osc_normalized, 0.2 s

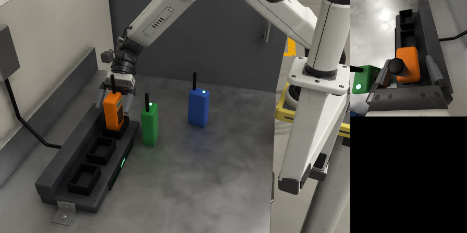R 579 240 114, -15 83 -54, 98 18 0, 68. Camera 111 872 674, 33 -72 -61, -91 -42 0

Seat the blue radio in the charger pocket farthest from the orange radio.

[0.011, -0.053, 0.037, 0.000, 0.000, 0.000, -0.99]
